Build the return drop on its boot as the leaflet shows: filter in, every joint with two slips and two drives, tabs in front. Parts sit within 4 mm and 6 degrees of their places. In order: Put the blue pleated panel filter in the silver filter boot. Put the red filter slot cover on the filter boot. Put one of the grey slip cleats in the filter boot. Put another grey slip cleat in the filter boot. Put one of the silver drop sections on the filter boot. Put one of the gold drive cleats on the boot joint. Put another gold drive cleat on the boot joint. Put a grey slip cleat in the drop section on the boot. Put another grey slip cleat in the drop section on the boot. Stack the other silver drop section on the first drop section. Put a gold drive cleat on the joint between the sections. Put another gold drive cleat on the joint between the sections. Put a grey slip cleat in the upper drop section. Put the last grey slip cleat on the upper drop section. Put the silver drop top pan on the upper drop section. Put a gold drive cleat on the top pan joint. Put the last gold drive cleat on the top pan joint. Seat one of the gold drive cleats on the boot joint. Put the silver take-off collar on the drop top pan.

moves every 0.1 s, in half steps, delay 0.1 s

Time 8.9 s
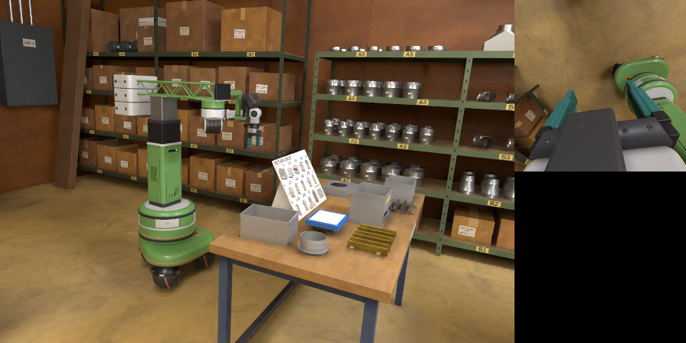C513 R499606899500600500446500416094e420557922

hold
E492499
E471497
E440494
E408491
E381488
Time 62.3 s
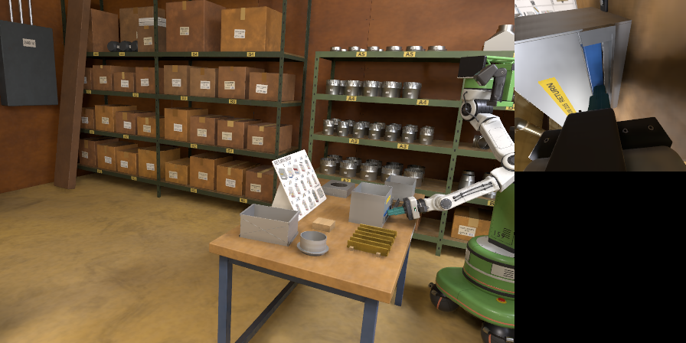C513 R661639666406531513530595496000e784572644

R538464482500502500500
R523440487
R509418495
R502406499
R500402500
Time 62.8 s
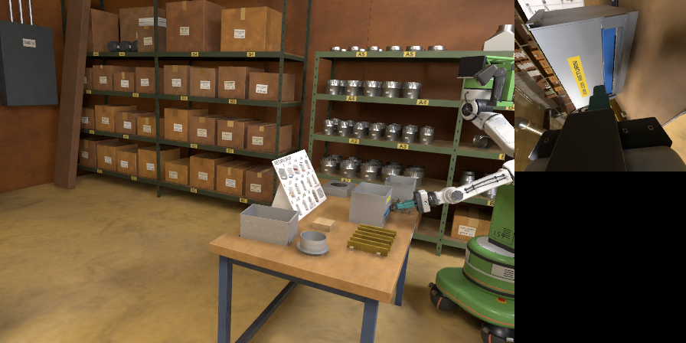C513 R668625662406531514531595496000e793561639

R498402501
R499402503
R500414500
R500426500
R500446500
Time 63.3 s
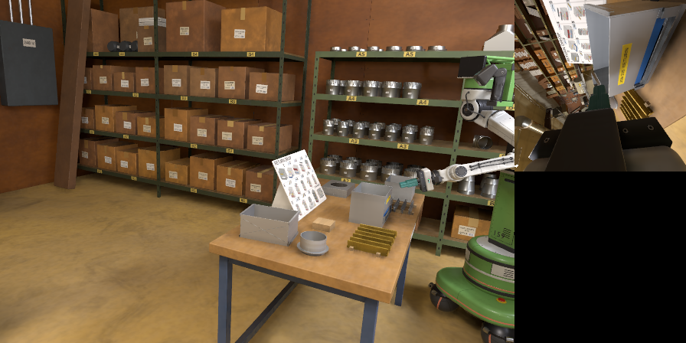C513 R668601662406531514531595496000e798550635

R500462500
R500478500
hold
hold
hold
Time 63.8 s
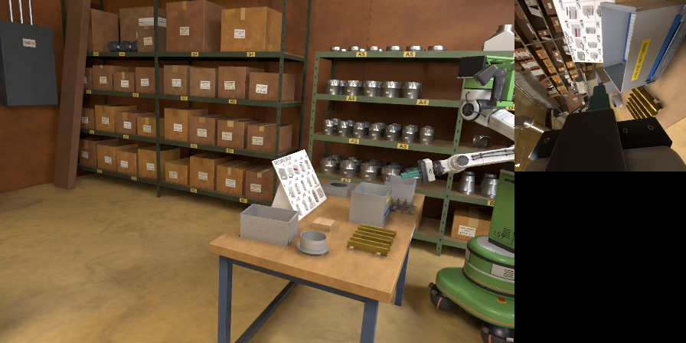C513 R668593662406531514531595496000e798547634

B501501496
B506505485
B512509471
R497502499 B518513457
B523517445
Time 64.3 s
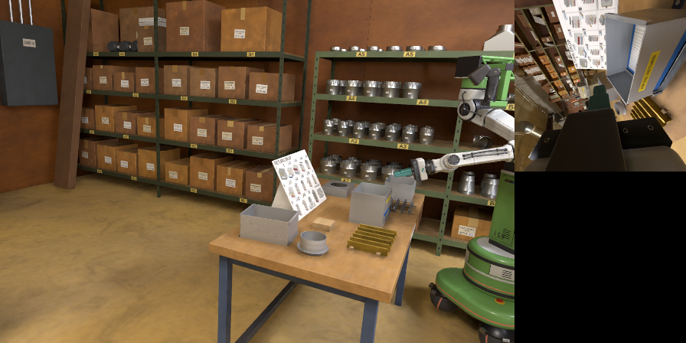C513 R660594671407531520530595494000e791547634

B526519437
B528520432
B528520431
B527519436
B524517444
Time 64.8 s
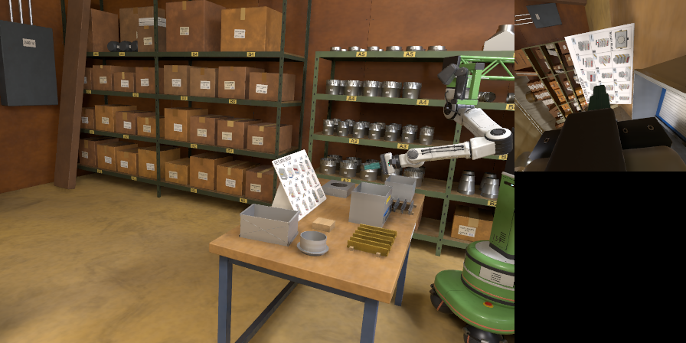C513 R636594707415531542528595487000e755547639

B519513454
B513509468
B506505484
hold
hold
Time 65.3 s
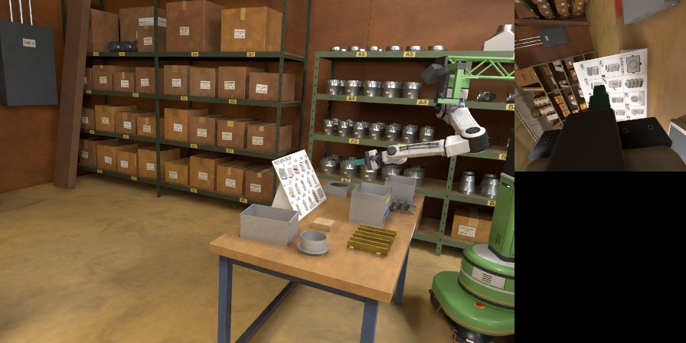C513 R627594727421531552526595483000e734547646

hold
hold
R499502507493504501540 B500500500
R497506514486508503540
R492510526477512506540
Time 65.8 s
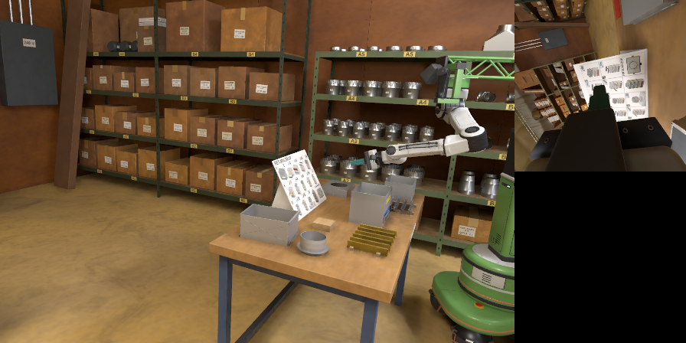C513 R627594728422533553524594478000e731546646

R489512537472516509540
R485518550468518510540
R482520558466518509540
R480522567466518509534
R478524571466518509500
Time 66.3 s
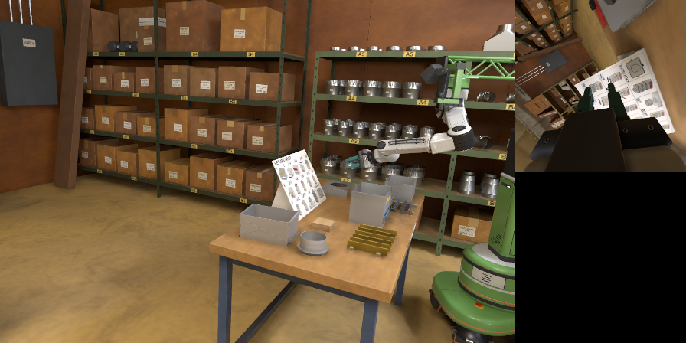C513 R623599742427542555511585449038e717546650

R478526574466518509500
R478526577466518509500e418510543
R475528579466518509500e416510552
R474528581466518509500e412502559
R476530585466520509500e409496568
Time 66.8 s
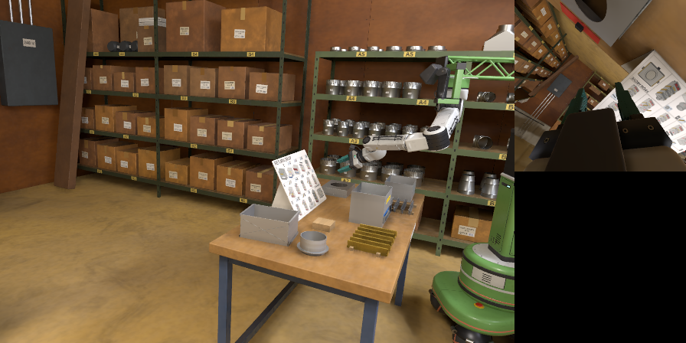C513 R617607762433552552493566425054e695548663

R473532588466520509500
R471534592466518509500
R471536595466518509500
R470538597469518509500
R469540598469516509500
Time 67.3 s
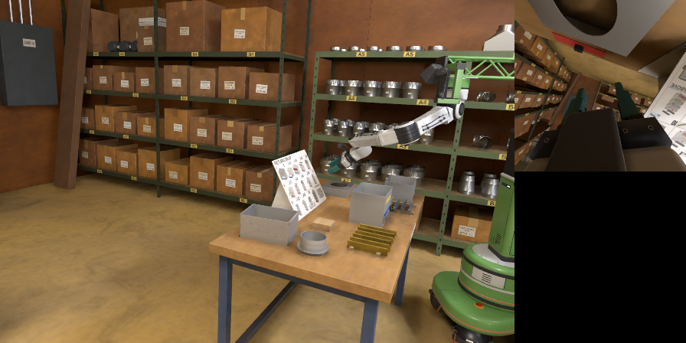C513 R610615784436561547476542413054e675546681

R470542597469516509500
R471544595469516509500
R471544592469516509500
R474542587469518509500
R480534567472516506500
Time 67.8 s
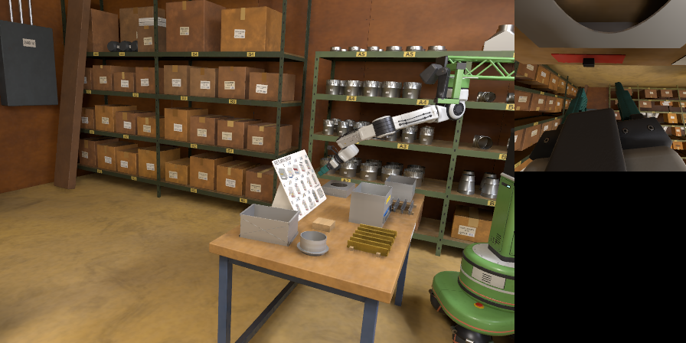C513 R602627809437568538460514410054e659544715

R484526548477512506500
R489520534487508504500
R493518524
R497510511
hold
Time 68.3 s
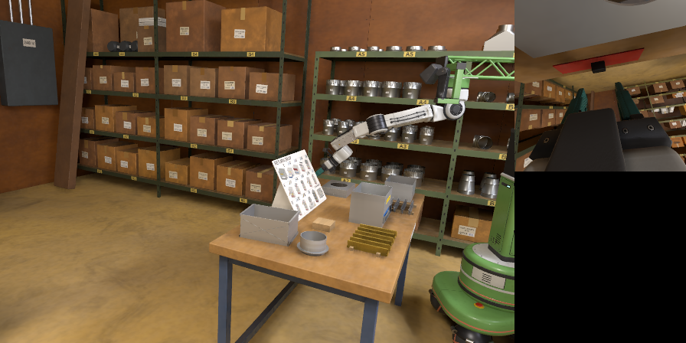C513 R598633820438571534452500412054e657543736

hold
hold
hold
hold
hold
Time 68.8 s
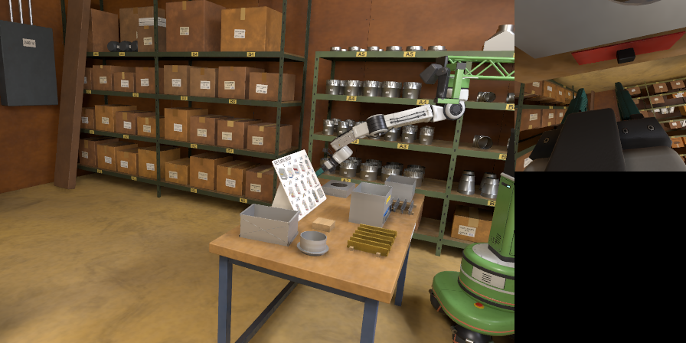C513 R598633820438571534452500412054e657543736

hold
hold
R498490484
R498482467
R497478449
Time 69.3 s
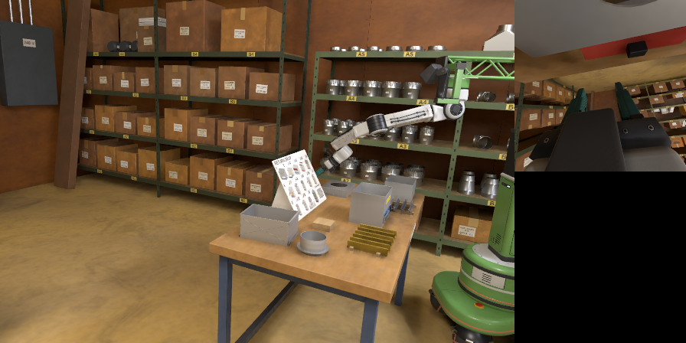C513 R598631817438570534452500412054e657542733

R498482442499502499500
R495496445
R497514458500502500500
R500522475500502500500
R500518486
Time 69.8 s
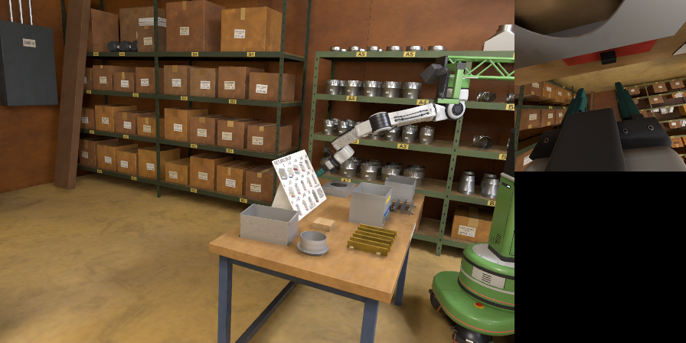C513 R597632805439571535451500413054e657540722

R500510497
R500504500
hold
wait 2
R500490486500502500500
R500484472500504500500
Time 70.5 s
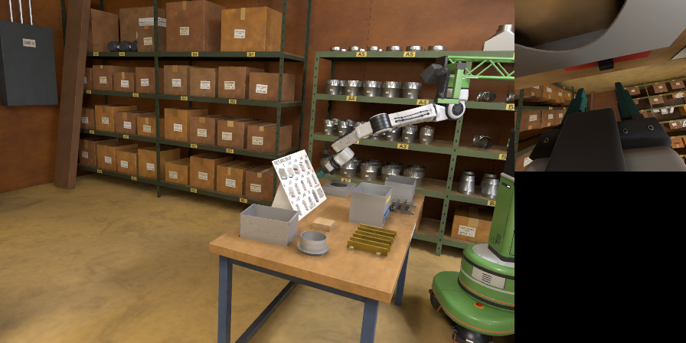C513 R597634804439571535451500413054e658541722

R500494469
R501510482
R500512492
hold
hold
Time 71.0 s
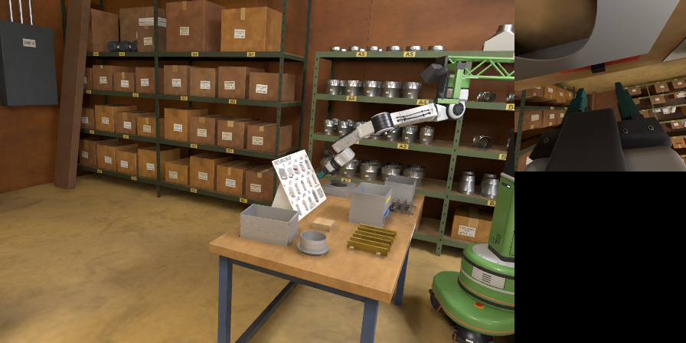C513 R597633799439571536449500414054e658540718

hold
hold
R492516506
R485534510
R480548512
R482550510
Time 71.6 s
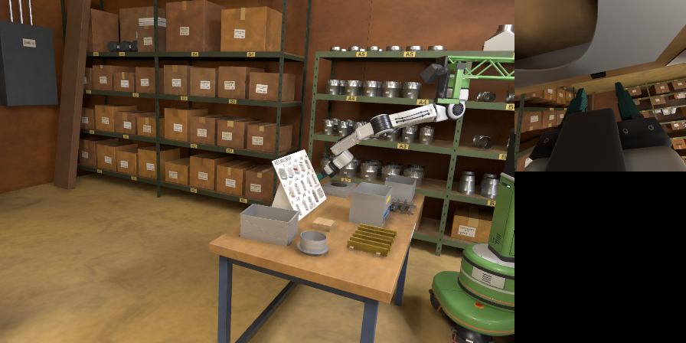C513 R594640801439571536449500414054e658544723

R489546506
R496534501
R500518500
hold
hold
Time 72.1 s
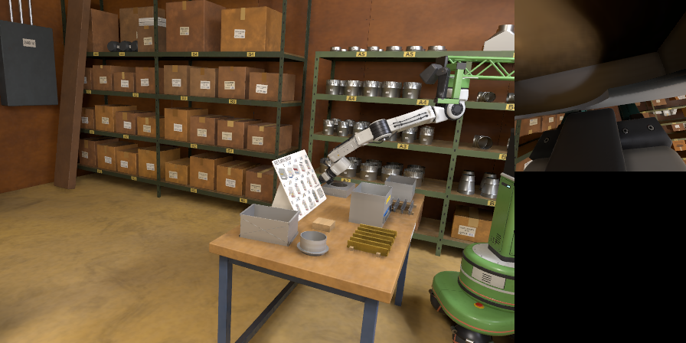C513 R593647802439571536449500414054e660549727

R500498500500500500460
R500498500500500500460
R500498500500500500460
R500500500500500500460
R500500500500500500460
R500500500500500500467
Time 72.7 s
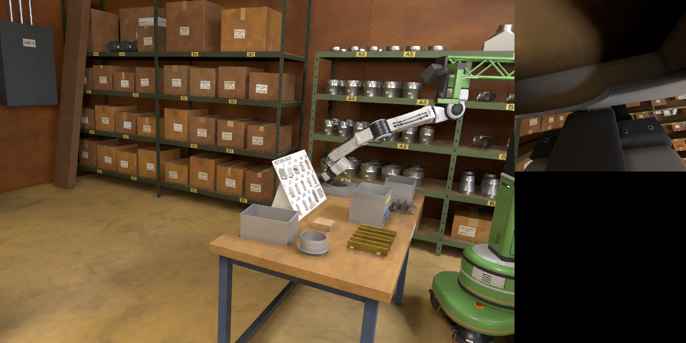C513 R593647802439571536449500414030e659549727

hold
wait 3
R501474499
R501448499
R500420500
R500404503
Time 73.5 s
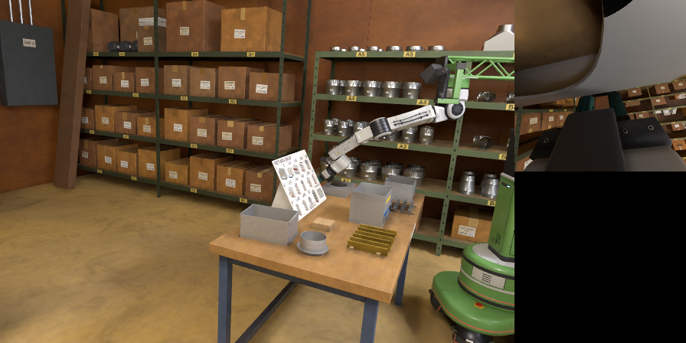C513 R593640801439571536449500414029e658542724

R500392500
R500390500e491424472
R499392501e495424473
R499392501e497420477
R500390500e500418483
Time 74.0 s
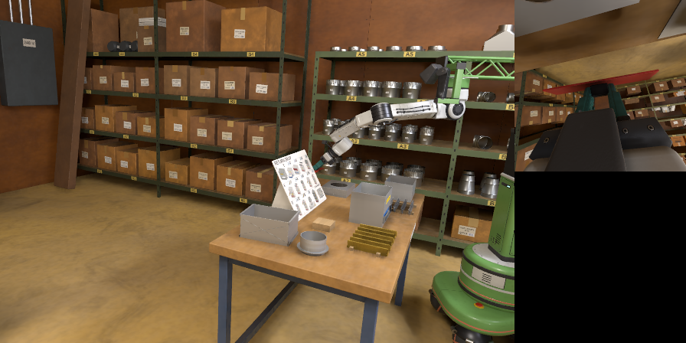C513 R593613802439571536449500414029e655522717

R500390500e503418489
R501392501e507418490
R501394501e511422489
R499390499e514424489
R500394500e517430488
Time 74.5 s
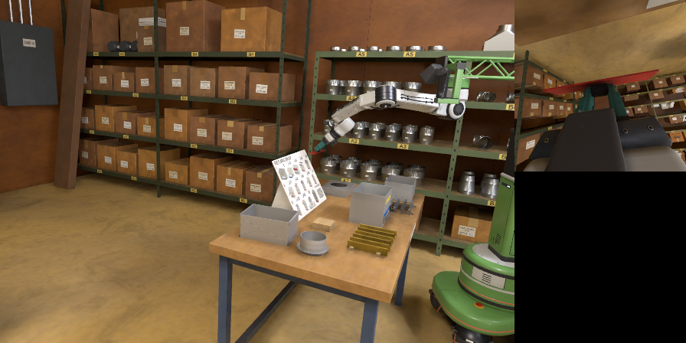C513 R593587802439571536449500414029e657505714

R499404501e517440491
R499418501e515450493
R500438500
R501456501e507490487
R500478500
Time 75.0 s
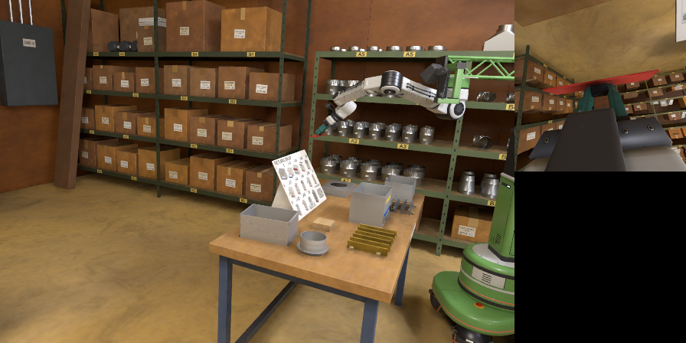C513 R593563802439571536449500414029e661490711

R500492500
hold
hold
hold
B499502503
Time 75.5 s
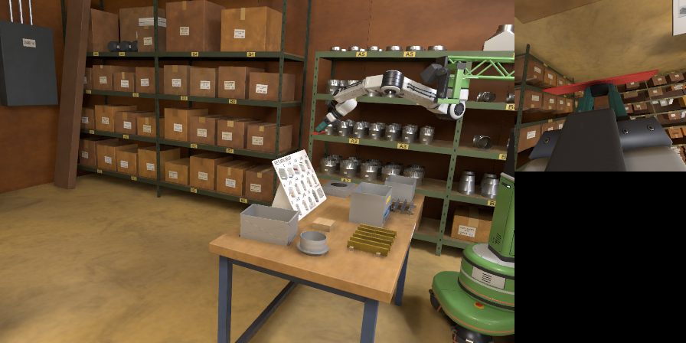C513 R593561802439571536449500414029e661490710

B497508511
B493517523
B489526534
B487532543
B484537551
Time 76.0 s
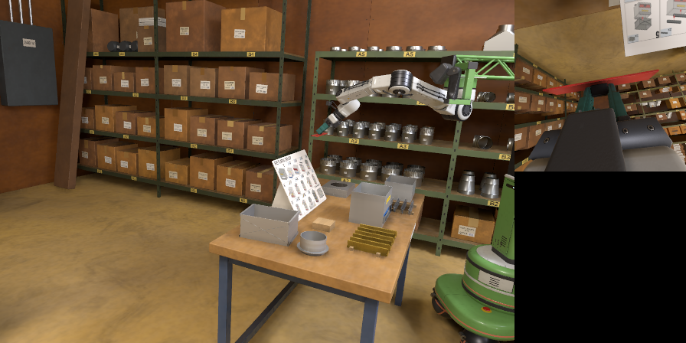C513 R589561765436571529459500409029e667490682

B482542557
R502496499501500502500 B481544560
B481543560
B482542558
B483539553
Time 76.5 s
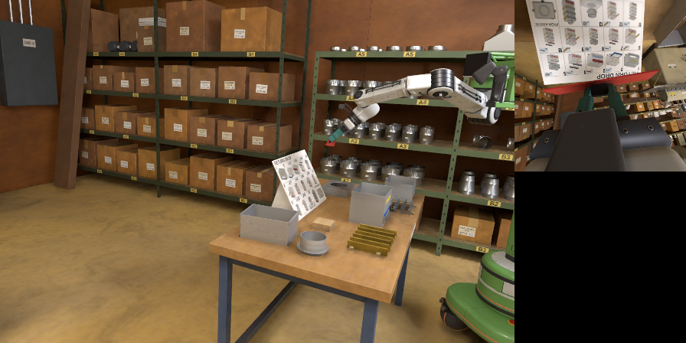C513 R594561687431571514480500402029e688490622

B486533544
B489525534
B493517524
B497509512
hold
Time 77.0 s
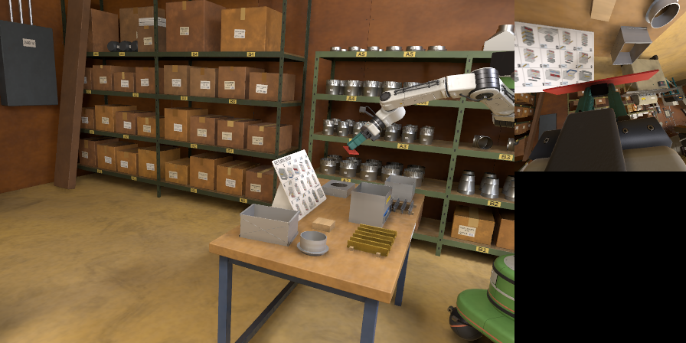C513 R603561647429570507491500400029e704490594

hold
hold
hold
hold
hold
hold
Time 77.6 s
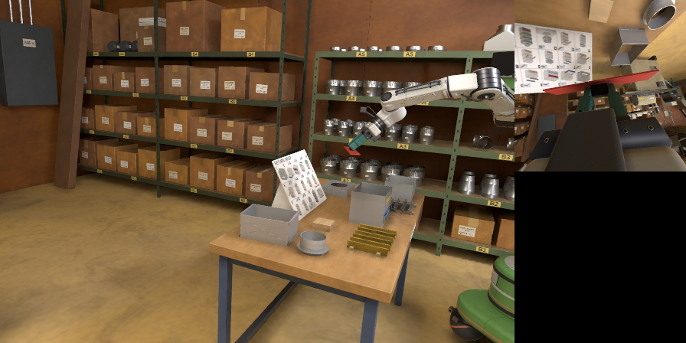C513 R603561647429571506491500400029e704490594

R501504502506494498500
R503508503512488498500
R505512507519480495500
R507514506523476494500
R507520508525474493500
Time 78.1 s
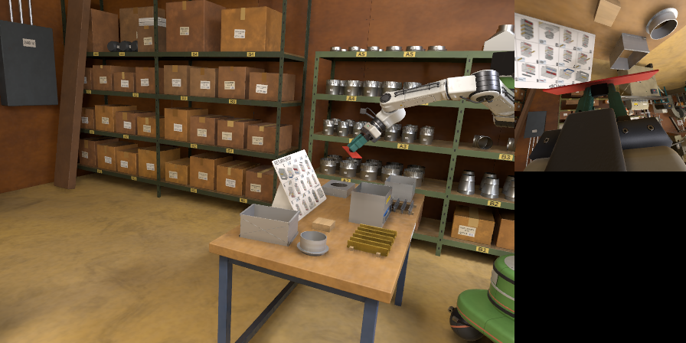C513 R603563649431572506504513401029e703493594

R511522507526472495500
R514524508526472495500
R516526509528472494500e497518497
R516526509526472495500
R520526508526472495500
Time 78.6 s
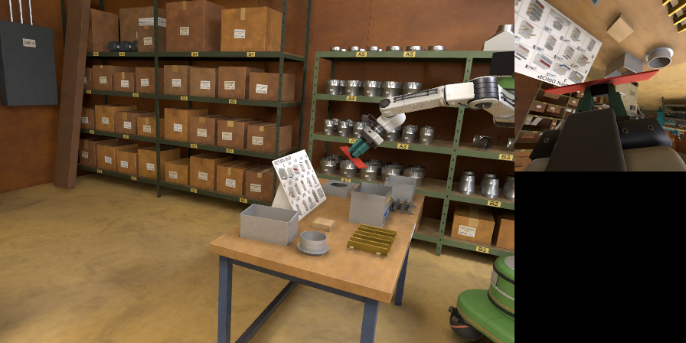C513 R606569650433574507528533410029e702497593

R524528508525472493500
R527528505525472493500
R532528505525472493500
R535526502526470495500
R539526502526470495500
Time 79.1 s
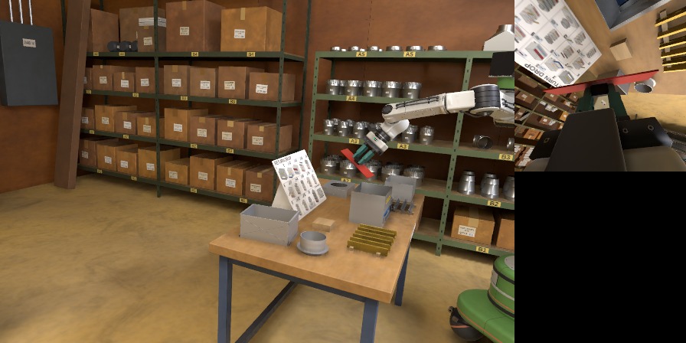C513 R614578652436577507554551433029e704505589

R543524501525472493500e518520479
R548522497525472493500
R551520494525472493500
R555520492527472492500
R557518494527472492500
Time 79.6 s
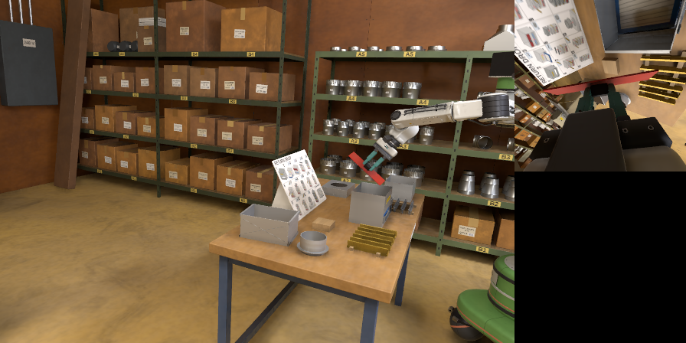C513 R626583651439578509570559459029e708510584

R560518495526472490500
R560518495527474492500
R561522492527474492500
R562522494527474492500e556570467
R561522497527474492500e558578472
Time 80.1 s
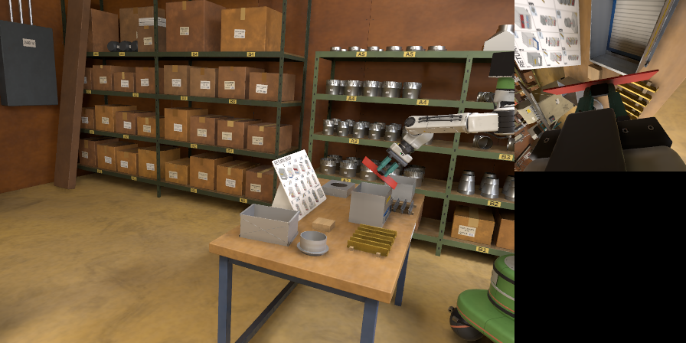C513 R643589649442580514581559496029e722525573

R557524498527474492500
R553526500527474492500
R552530502527474492500
R549532505529474491500
R543536507530474493500
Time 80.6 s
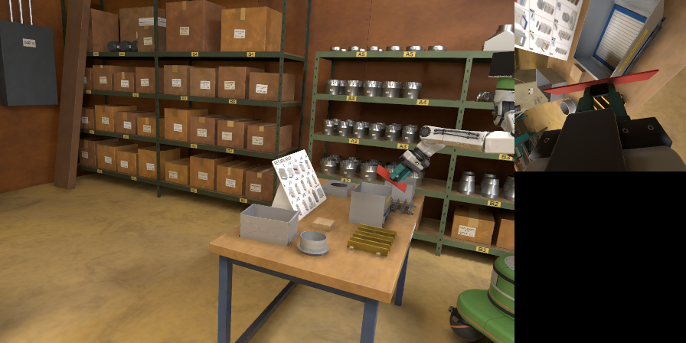C513 R656596649444580520582551527029e734538569

R536540512528474494500
R532544516528474494500
R524546519528474494500
R520548520528474494500
R515548522528474494500
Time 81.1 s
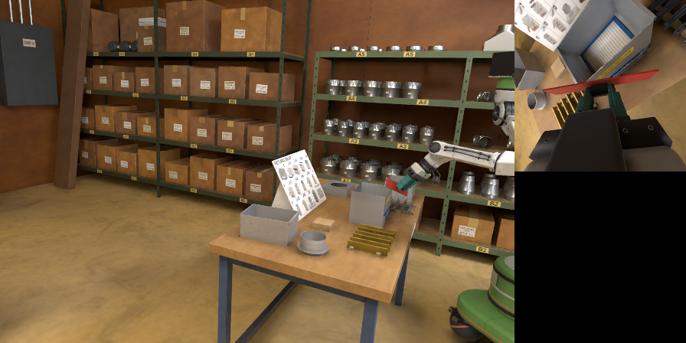C513 R665608653442577527573533560029e750561572

R511548524528474494500
R505548526528474494500
R503548525528474494500
R500544523528474494500
R498540522526474495500
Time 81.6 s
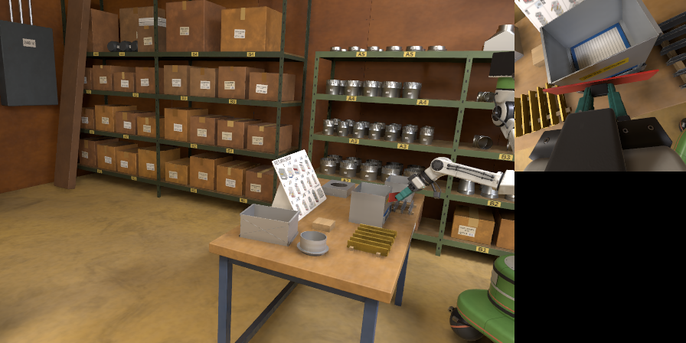C513 R666621660439573532557511581029e761579582

R495536521519480495500
R492536518513486495500
R490530514508492497500
R492522512
R496512508
